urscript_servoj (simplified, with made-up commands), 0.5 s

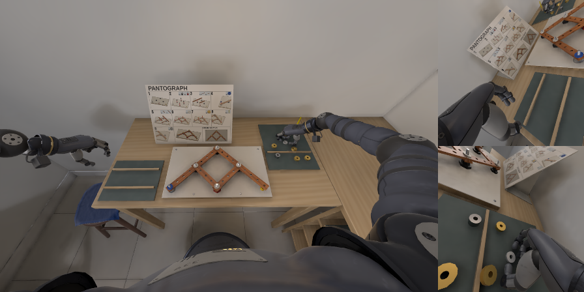R joints 64 55 -94 49 139 -52 -87, 569 -447 6, 0 0 -100, 57 82 0, 21, tips 17 22 107, 17 72 108, 7 43 74, -10 40 66, -22 39 60. L joints 97 81 -114 95 115 -42 -43, 502 413 151, 0 0 -100, -74 68 0, 41, tips 15 -19 124, 24 -75 125, 6 -75 125, -10 -40 65, -21 -39 59. Torso joints 737. Base. Head -9 53. Camera 124 -11 640, 60 -9 -80, -15 -99 0
right: servoj([1.1197, 0.9645, -1.6364, 0.8469, 2.4246, -0.9008, -1.5258])
right: rq_move(200)
right: set_thumb([0.017, 0.022, 0.107])
right: set_index([0.017, 0.072, 0.108])
right: set_middle([0.007, 0.043, 0.074])
right: set_ring([-0.010, 0.040, 0.066])
right: set_little([-0.022, 0.039, 0.060])
left: servoj([1.6897, 1.4067, -1.9867, 1.6558, 2.0107, -0.7349, -0.7461])
left: rq_move(146)
left: set_thumb([0.015, -0.019, 0.124])
left: set_index([0.024, -0.075, 0.125])
left: set_middle([0.006, -0.075, 0.125])
left: set_ring([-0.010, -0.040, 0.065])
left: set_little([-0.021, -0.039, 0.059])
set_torso([0.737])
set_base([0.000, 0.000, 0.0000])
set_head([-0.1485, 0.9206])

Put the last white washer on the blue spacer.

right: rq_move(229)
right: set_thumb([0.017, 0.027, 0.107])
right: set_index([0.018, 0.062, 0.108])
right: set_ring([-0.010, 0.041, 0.066])
left: rq_move(145)
set_base([0.000, 0.000, -0.0002])
